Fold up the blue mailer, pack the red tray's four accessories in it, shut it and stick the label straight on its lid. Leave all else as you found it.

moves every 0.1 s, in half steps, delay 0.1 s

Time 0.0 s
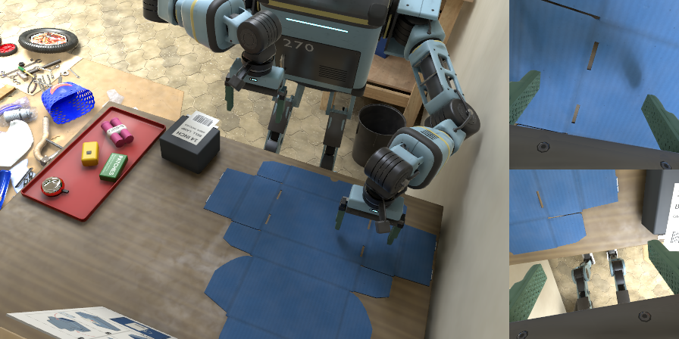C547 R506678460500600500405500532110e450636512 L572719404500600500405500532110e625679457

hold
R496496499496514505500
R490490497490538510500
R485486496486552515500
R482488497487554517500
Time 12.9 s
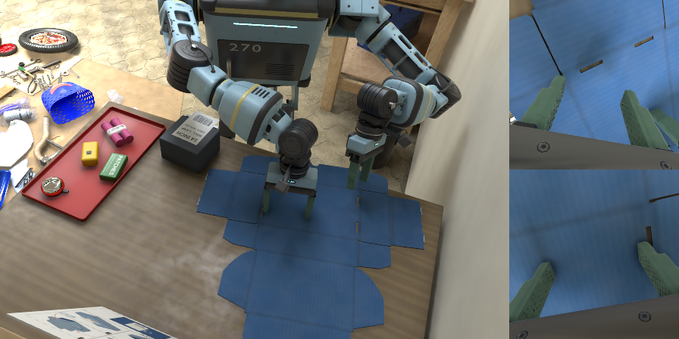C547 R528724422497599483401500517091e468658476 L571715446493592462450464421054e634694504

L487500573506438522500e507516520
L489504567507444520500e517496518
L494516548505464514500e518494519
L498526529501484506500
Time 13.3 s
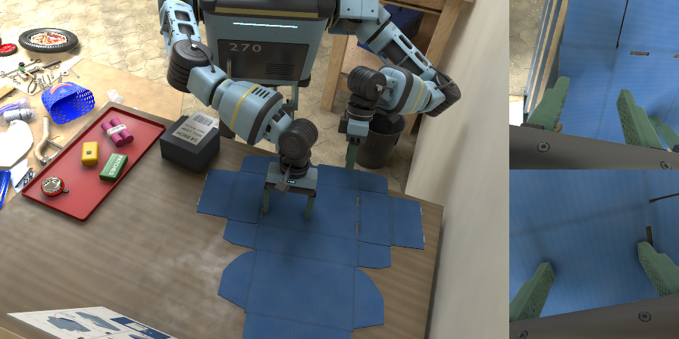C547 R528724422497599483401500517091e468658476 L569717458494593463484462409053e636695508

L500518513
L500506503
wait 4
L500502497
hold
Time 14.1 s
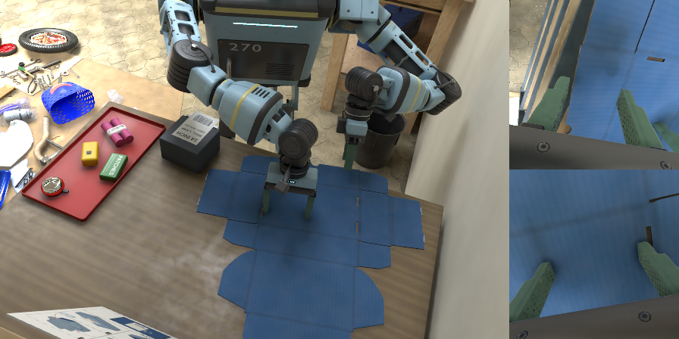C547 R528724422497599483401500517091e468658476 L569718460494593463485462409053e637696510

hold
L501500498
hold
R498510499 L501504498
R498520499 L502520494
R498530499 L504534488500502500500
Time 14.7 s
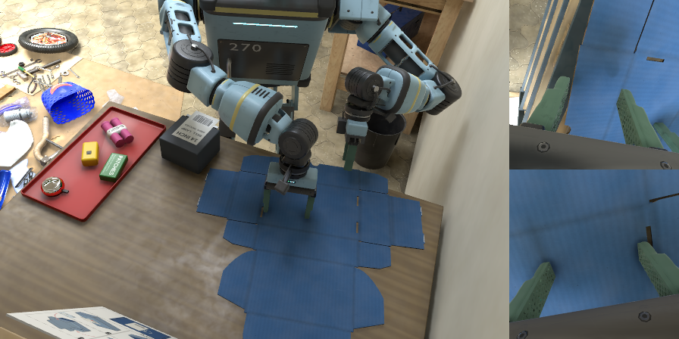C547 R528724422497599483401500517091e468658476 L570719459494593463485462409053e637697511

R498532499 L503538482
L500532480
L498514483
L498498486
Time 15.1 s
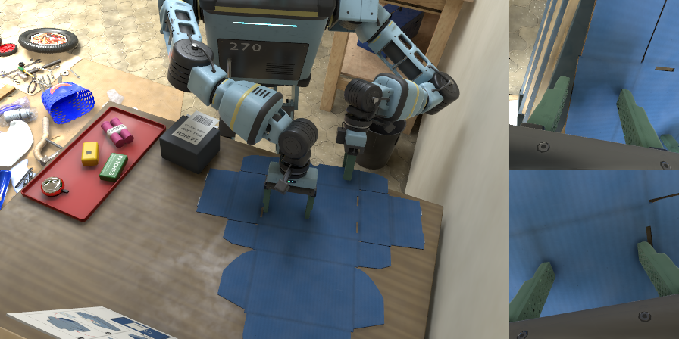C547 R528724422497598483401500517091e468658476 L570726456494593463484462409053e637699512

L498484489
L498474489
L498466486
L497462480
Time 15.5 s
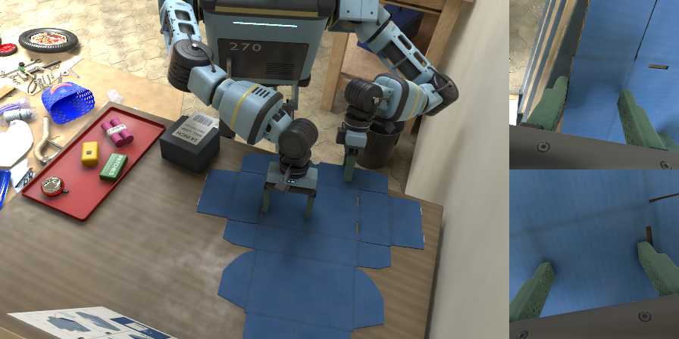C547 R528724422497598482401500517091e468658476 L570722455494593463484463409054e636697509

L496458472
L494458465499500502500
L492462458
L490468454
